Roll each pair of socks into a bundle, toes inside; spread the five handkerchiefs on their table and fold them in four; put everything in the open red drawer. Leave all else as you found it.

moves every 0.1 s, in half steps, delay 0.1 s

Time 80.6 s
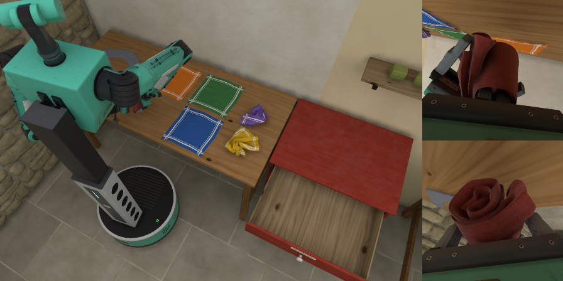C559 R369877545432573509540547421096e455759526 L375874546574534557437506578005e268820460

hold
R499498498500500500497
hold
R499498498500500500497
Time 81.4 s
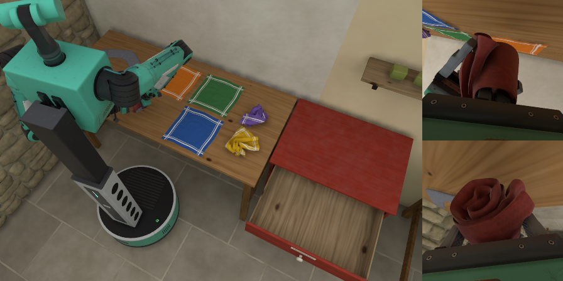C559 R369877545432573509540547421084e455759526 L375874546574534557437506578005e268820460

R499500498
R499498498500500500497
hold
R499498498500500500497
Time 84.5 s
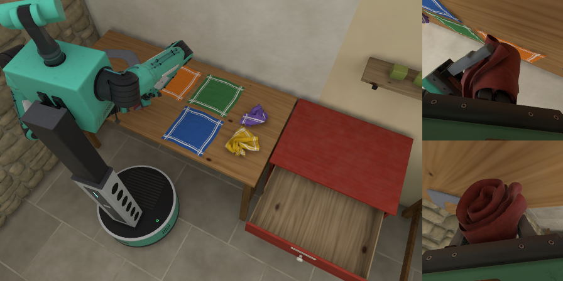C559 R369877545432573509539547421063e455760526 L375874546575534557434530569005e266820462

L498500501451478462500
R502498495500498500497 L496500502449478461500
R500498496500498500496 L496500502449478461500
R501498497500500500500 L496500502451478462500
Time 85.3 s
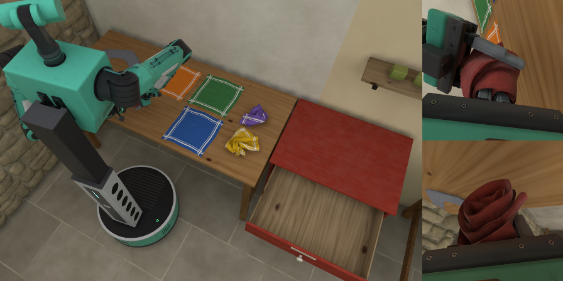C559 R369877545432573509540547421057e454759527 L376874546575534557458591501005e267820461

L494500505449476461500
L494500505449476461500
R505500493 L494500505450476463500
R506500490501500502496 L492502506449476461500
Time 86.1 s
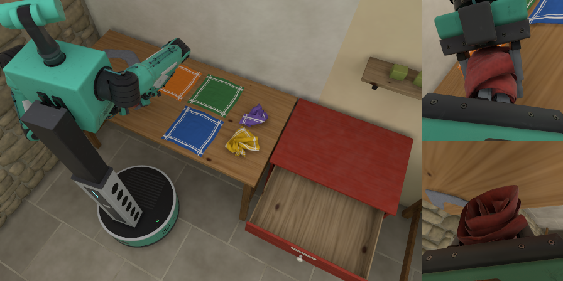C559 R368877546432573508540546421057e452758528 L376874545575534557520570432005e267820461

L490500507468486478500
hold
R506498490503500501496 L491502509496496497500
R506498490503500501509
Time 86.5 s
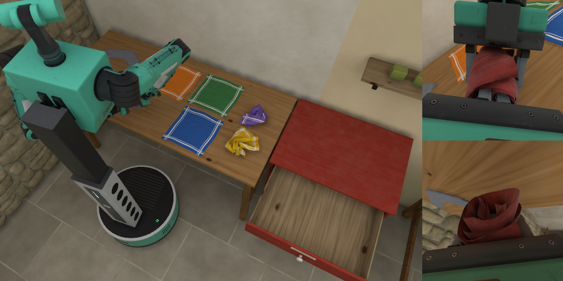C559 R368877546432573508540546421054e453759527 L376874545575534557534554423005e266820462

R508498489501500502497
R509498491501500502497
R507500492500500500497
hold
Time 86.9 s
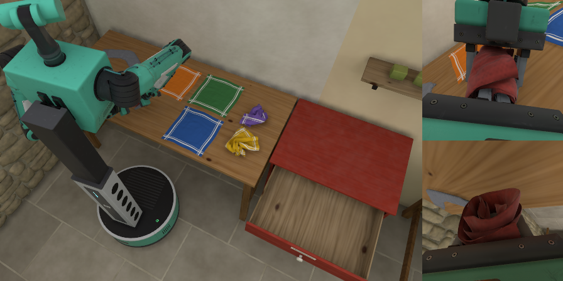C559 R368877546432573509540547421056e453759527 L376874545575534557535553423005e267820461

hold
hold
hold
R508498489503500501496
R508498489503500501509
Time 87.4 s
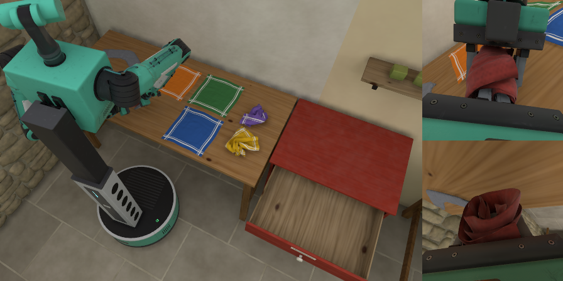C559 R368877546432573508540546421054e453759527 L376874545575534557535553423005e267820461

R508500489500500500497
R508500489500498500512
hold
hold
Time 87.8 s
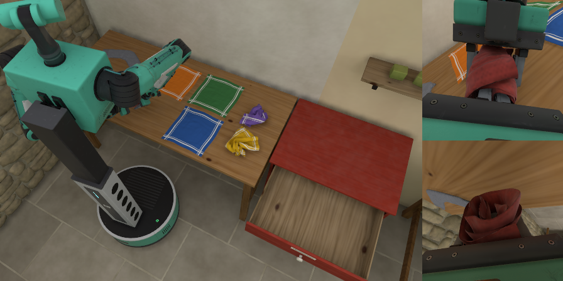C559 R368877546432573508540546421059e453759527 L376874545575534557535553423005e267820461

hold
R504498494501500502512
hold
R504498498502502499500
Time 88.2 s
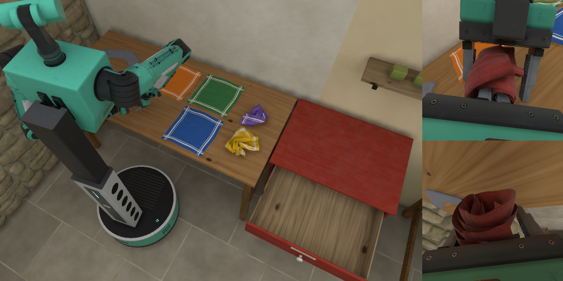C559 R368877545432573508540546421078e454759527 L375874546574534558535553423005e267820462

R506502499500502491500
R510504502498502483503
R514506506499502480500
R516508510500502482500
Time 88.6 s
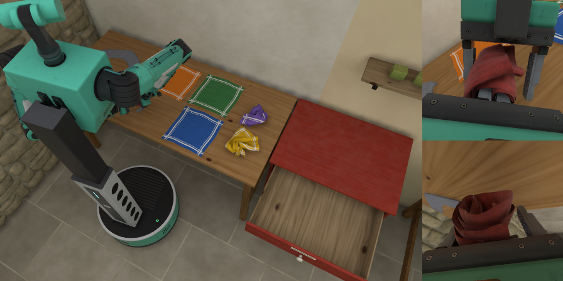C559 R370878545437577508542543420083e454758527 L375875546574534558535553423004e267820462

R514506511500502487500 L498498496
R511504508499502489500
R508504503498500492500e484490508
R508504503498500492500e495498503
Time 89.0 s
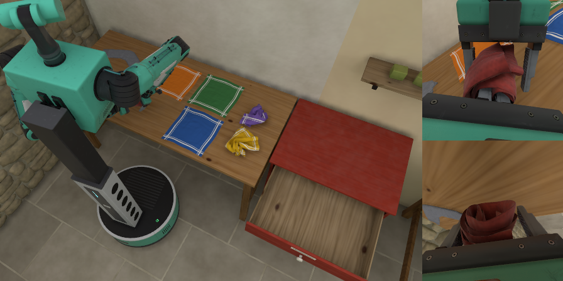C559 R373879547446583509545538419083e451756529 L375875546574534558536553423004e267820462

R509504504498500492500e499502498
hold
R501498497
hold
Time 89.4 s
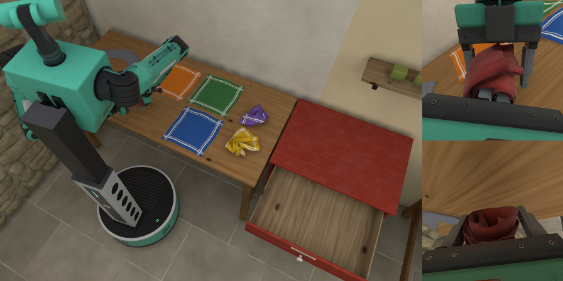C559 R375880549450586508547535419083e451756529 L375875546574534558536553423004e267819461

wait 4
R499498494
hold
hold
hold
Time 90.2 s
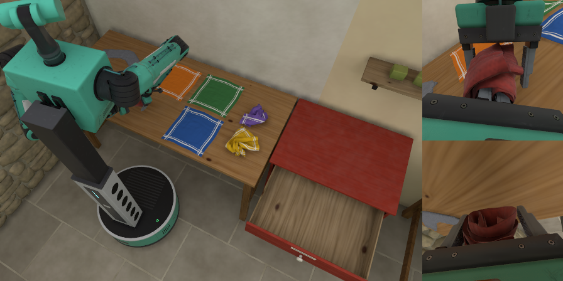C559 R375880548450586508547535419083e451756529 L375875546574534558536553423004e267820462

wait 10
R498496496500500500497
hold
R498498496500500500497
hold
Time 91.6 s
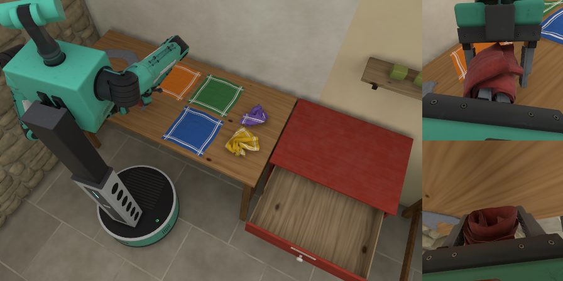C559 R375880549450586508547535419077e451756529 L375875546574534558536553423004e267820461

R499498494502500499497
hold
R500498496500500500497
R498498496
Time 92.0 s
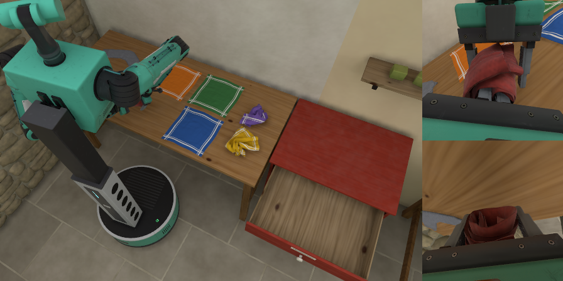C559 R375880548450586508547535419071e451756529 L375875546574534558536553423004e267820461

R498498496500500500497
hold
R499498494500500500497
hold
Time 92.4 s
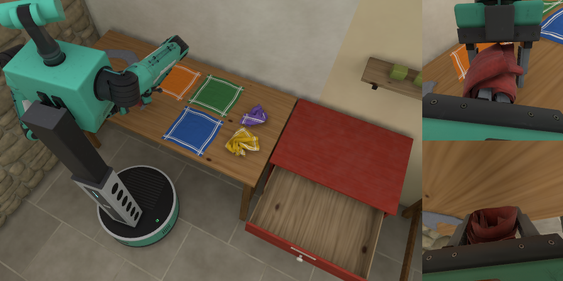C559 R375880549450586508547535419066e451756529 L375875546574534558535553423004e267819462

R499498494500500500497
hold
R499498494500500500497
hold
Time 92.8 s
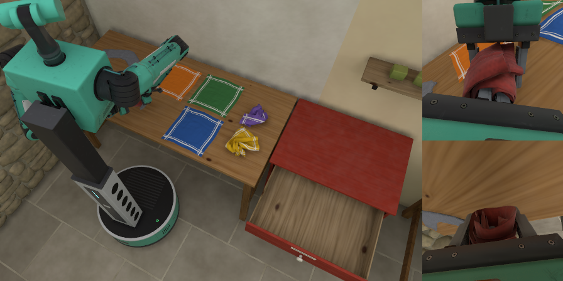C559 R375880549450586508547535419063e451756529 L375875546574534558535553423004e267819462

R499498494502500499497
hold
R501500493500500500497
hold
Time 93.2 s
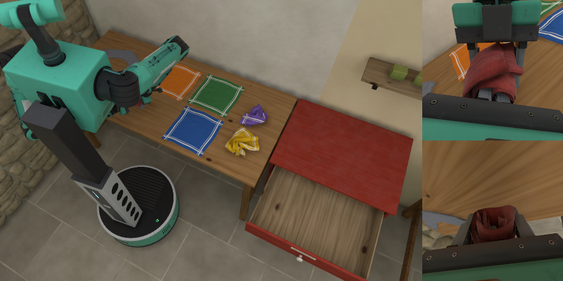C559 R374880549449586508547535419056e451756529 L375875546574534557535553423004e267819462

R501500493500500500497
hold
R502500490499498498497
hold
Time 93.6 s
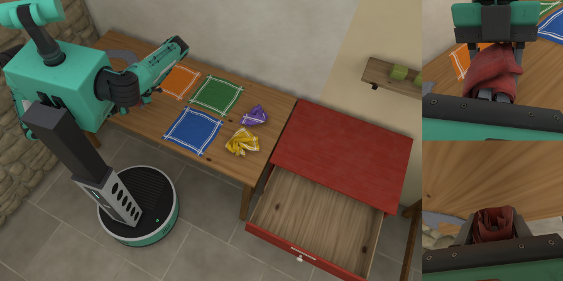C559 R374880549449586508547535419053e451756529 L375875545575534557535553423004e266819462

R502500490500500500497
R502500490500500500500
R502500490500500500497
hold
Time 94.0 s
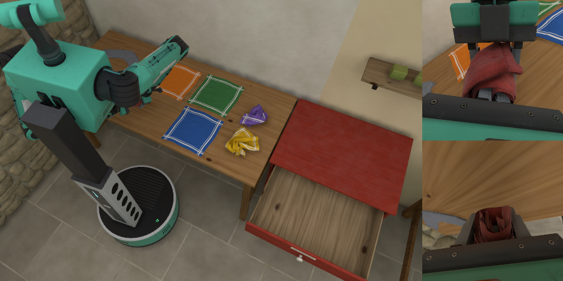C559 R374880549449586508546535419050e451756529 L375875545575534557535553422004e266819462

R502502490499498498497
hold
R503500489500498500497
R503500489500500500500
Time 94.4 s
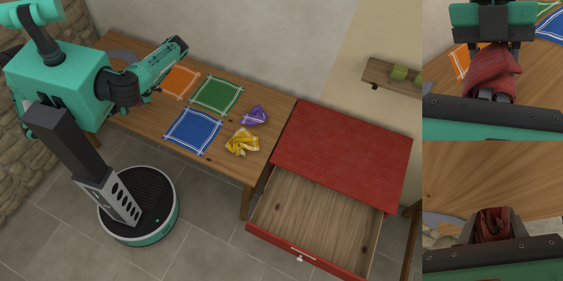C559 R374880549449586508547535419048e451755529 L375875545575535557535553422004e266819462

R503502487499500498497
hold
R503502487499498498497
hold
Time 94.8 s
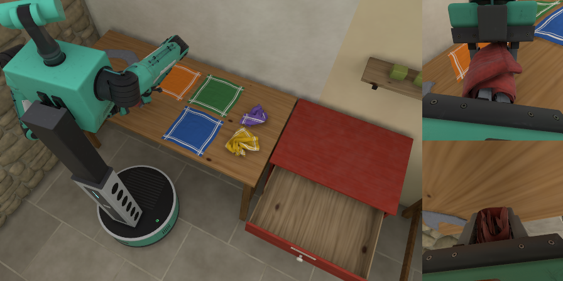C559 R374880549449586508546535419045e451755529 L375875545575535557535552422004e266819462

R503502489500500500497
hold
R504502487499498498497
hold
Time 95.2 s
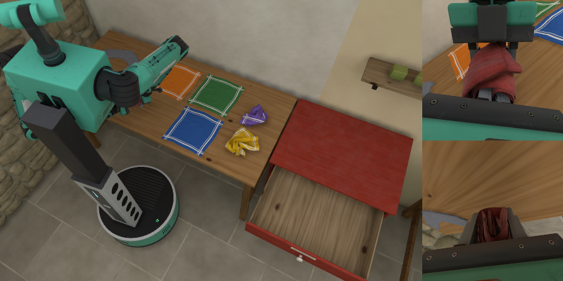C559 R374880550449586508546536419043e451756529 L375875545575535557535552422004e266819462

R503502487499500498497
hold
R503502487499498498497
R504502487
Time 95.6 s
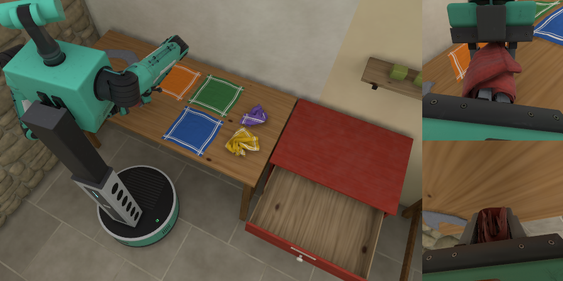C559 R374880550449586508546535419042e451755529 L375875545575535557535552422004e266819462

R504502487500498500497
hold
R504502487499500498497
hold
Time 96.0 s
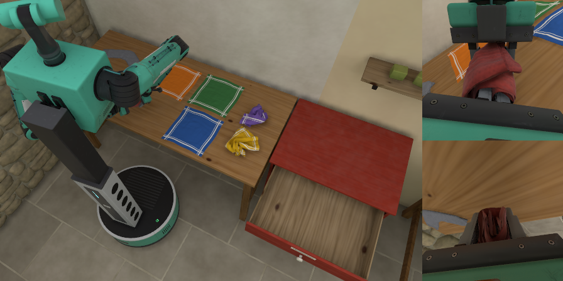C559 R374880550449586508546536419042e451756529 L375875545575535557535552422004e266819462

R503502487499498498497
hold
hold
R504502487
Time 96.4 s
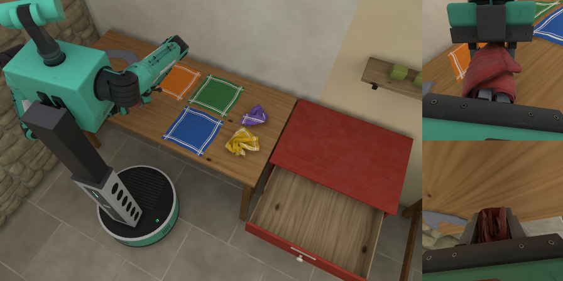C559 R374880550449586508547535419041e451755529 L375875545575535557535552422004e266819462

hold
L496496509503498501510
L496496509503498501504
L496494509503496501504
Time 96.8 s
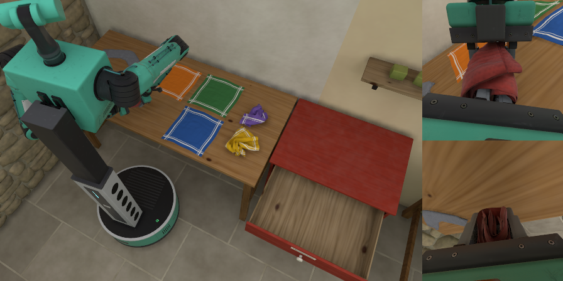C559 R374880550449586508546536419044e451755529 L375875545575535556534553422007e266819462

hold
hold
hold
hold
R503504485499500498506
